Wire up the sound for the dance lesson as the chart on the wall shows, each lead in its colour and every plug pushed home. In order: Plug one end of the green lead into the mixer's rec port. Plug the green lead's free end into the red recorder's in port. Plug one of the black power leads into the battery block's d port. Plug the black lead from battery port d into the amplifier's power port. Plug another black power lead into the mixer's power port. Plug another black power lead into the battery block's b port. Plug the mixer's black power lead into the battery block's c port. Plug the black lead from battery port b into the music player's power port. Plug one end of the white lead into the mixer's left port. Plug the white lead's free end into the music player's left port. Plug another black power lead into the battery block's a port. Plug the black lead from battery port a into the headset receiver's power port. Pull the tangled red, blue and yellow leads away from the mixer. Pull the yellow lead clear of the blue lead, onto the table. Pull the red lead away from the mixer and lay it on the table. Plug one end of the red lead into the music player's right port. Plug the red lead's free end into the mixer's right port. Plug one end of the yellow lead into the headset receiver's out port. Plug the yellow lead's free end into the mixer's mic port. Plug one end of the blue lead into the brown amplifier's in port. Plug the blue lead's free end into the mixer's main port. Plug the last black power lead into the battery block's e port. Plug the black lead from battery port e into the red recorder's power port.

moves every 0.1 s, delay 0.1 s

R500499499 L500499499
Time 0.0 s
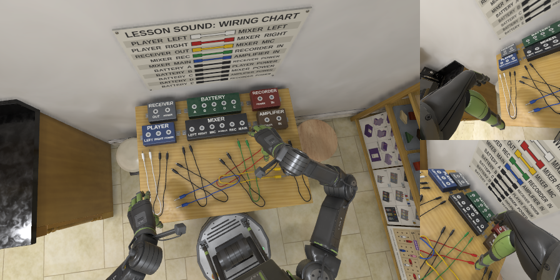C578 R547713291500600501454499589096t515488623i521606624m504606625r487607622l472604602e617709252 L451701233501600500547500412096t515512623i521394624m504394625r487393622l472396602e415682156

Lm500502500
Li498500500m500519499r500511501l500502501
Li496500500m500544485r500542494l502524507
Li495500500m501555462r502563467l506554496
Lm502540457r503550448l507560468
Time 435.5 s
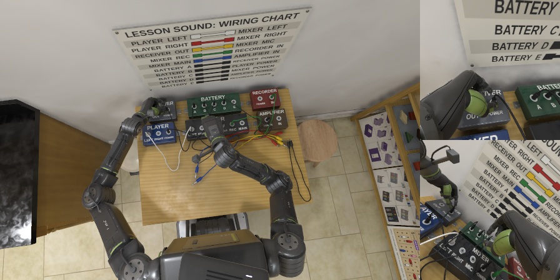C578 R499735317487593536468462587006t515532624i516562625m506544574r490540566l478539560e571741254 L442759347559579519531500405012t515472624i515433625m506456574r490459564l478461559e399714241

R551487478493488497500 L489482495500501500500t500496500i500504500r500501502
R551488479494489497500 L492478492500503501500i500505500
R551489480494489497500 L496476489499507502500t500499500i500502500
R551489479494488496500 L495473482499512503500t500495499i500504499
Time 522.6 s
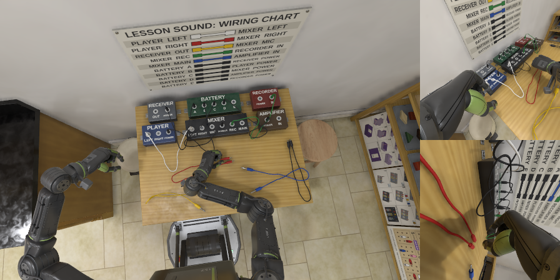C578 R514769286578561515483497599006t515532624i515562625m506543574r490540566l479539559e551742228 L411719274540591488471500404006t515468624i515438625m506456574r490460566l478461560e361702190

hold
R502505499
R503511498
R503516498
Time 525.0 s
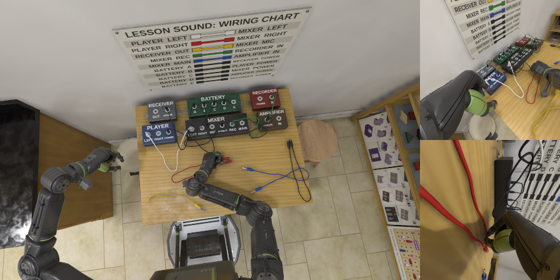C578 R514781286578561516483496599000t514539624i516557627m506543574r490540566l479539559e550745224 L411719274540591488471500404006t515468624i515438625m506456574r490460566l478461560e361702190

Rt501505500i502491497
Rt501504500i501494499
Rt501507498i501489497m500500499r500500499l500500499
Rt501508497i502487496m500500497r500500498l500500498
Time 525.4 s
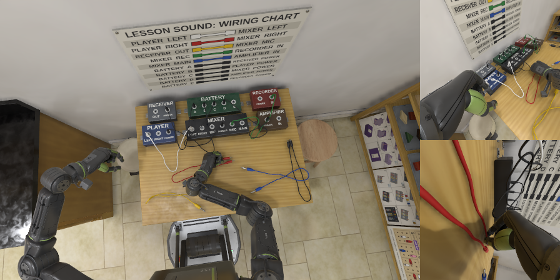C578 R514781286578561516483496599000t514540625i516556627m506543574r490540566l479539559e550745224 L411719274540591488471500404006t515468624i515438625m506456574r490460566l478461560e361702190

Rr500500497l500500497
Rm500500497r500500497
Rm500500497l501501498
Rm500500497r500501498
Rl500501498
hold
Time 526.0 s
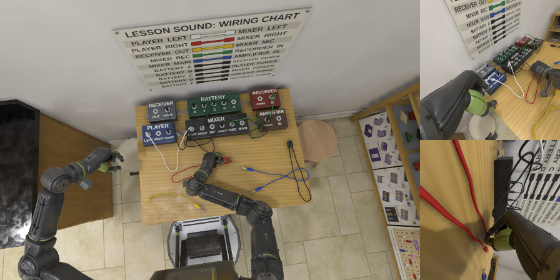C578 R514781286578561516483496599000t514540625i516555626m506544569r490540562l479540556e550745224 L411719274540591488471500404006t515468624i515438625m506456574r490460566l478461560e361702190

R502501498r499501499
R502499498
R502496498i502488496
R502493499
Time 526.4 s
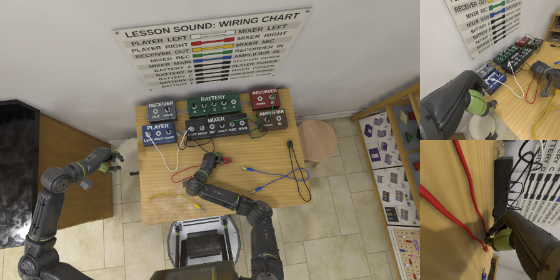C578 R514780286578561515483496599000t514540625i516554626m506544568r490541560l478540554e550745224 L411719274540591488471500404006t515468624i515438625m506456574r490460566l478461560e361702190

R501490499m500500499
R501488499m500501498r500500499
R501488500r500500498l500500499
R501488500m500500498
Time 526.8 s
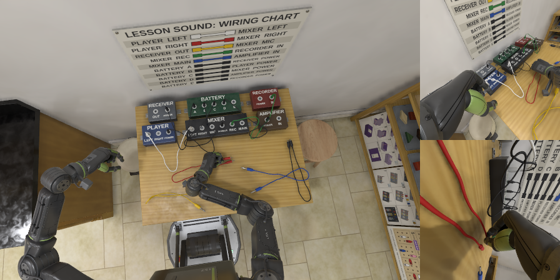C578 R514776286577561515483496599000t514540625i516554626m506544567r490541560l478540554e551745225 L411719274540591488471500404006t515468624i515438625m506456574r490460566l478461560e361702190

R501491499m500500499
R501495499r500501499
hold
Rl501501499
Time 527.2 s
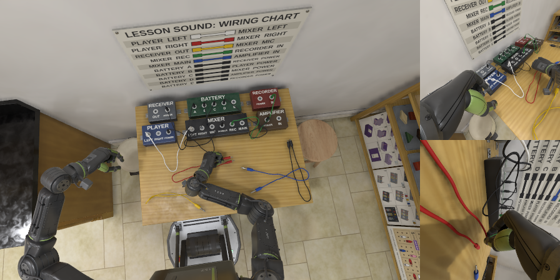C578 R514774286578561515483496599000t514540625i516554626m506544566r490542558l478540553e551744226 L411719274540591488471500404006t515468624i515438625m506456574r490460566l478461560e361702190

hold
R501498499 L501498500
R501495499 L501497501501500500500
R501491500 L501497502502500501500
R501488500 L500498502
R499485501500499500500e500493508 L500498503502500501500
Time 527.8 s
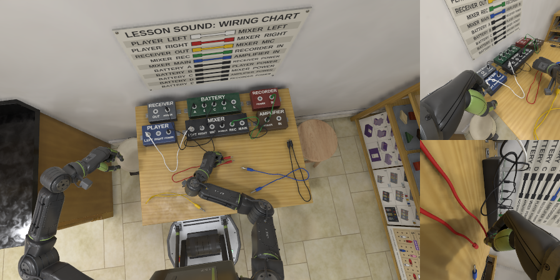C578 R514772286578561515483497599000t514540625i516554626m506544566r490542558l479541553e551744226 L411719275540591489471501404006t515468624i515438625m506456574r490460566l478461560e361702190

R497481503500497499500 L500499504502500501500
R494476506500495499500 L500500504503500501500
R489472509501492498500 L500501504503500501500
R482471514501488497500 L500501505503500501500
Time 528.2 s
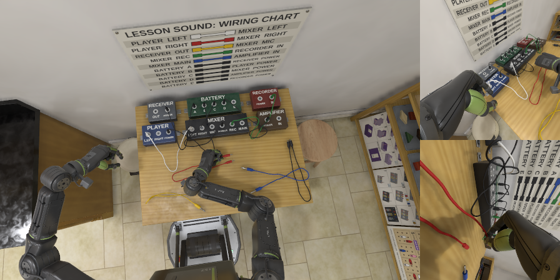C578 R513764288577561518479497598000t514540625i516554626m506544566r490542558l479541553e551740230 L410719277539592492471504404006t515468624i515438625m506456574r490460566l478461560e361702191

R475472518501484496500 L500502506503500502500
R470476521502482495500 L499503506503500502500
R467481521502481495500m500500499 L499503506504500501500
R466485520502480496500 L499503506504500501500
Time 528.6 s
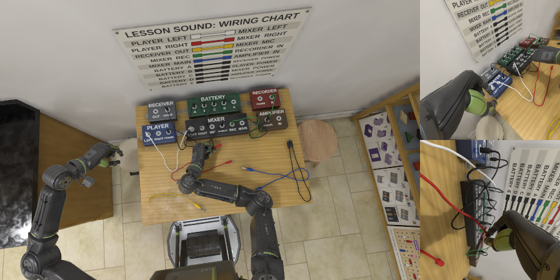C578 R502752296575555536458497591000t514540625i516554626m506544566r490542558l479541553e548735236 L410721280537593496470507405006t515468624i515438625m506456574r490460566l478461560e362703191

R465488520503479496500m500500501l500499501 L499503507504500502500
R464491518503479496500r500500501e493487510 L499504508504501502500
R463493517504479496500e492487510 L499504508505501502500
R461495515504479497500m500500501r500499501l501500501 L499505509505500502500
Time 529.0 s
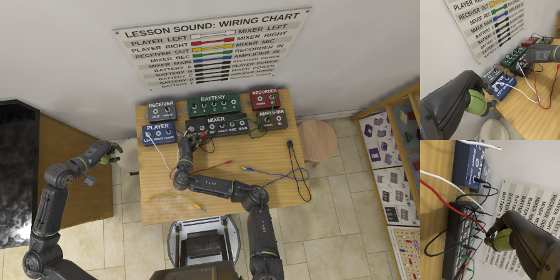C578 R486747306564549559433499574000t514540625i516554626m506544566r490542558l478541553e543729240 L408723284535594501470512405006t515468624i515438625m506456574r490460566l478461560e363704192

R460497513504479497500r500499501 L498505509505500502500
R460498511505478498500m500500501 L498506509505500502500
R460499509505478498500l500500501 L498506509505500502500
R460500508505479498500 L499506509505500502500
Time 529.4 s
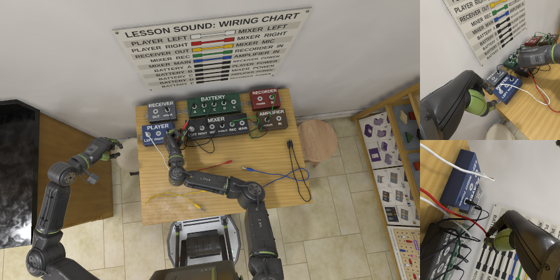C578 R467746314545541579413499550000t514540625i516554626m506544567r490541560l479540554e539725243 L407726289532594508469518407006t515468624i515438625m506456574r490460566l478461560e364706193

R460501506505479498500 L499506509506500502500
R461502504505479499500 L499506509505500502500
R464502502505480499500e488491504 L498506509505500502500
R470502500504483500500 L498506509505500502500
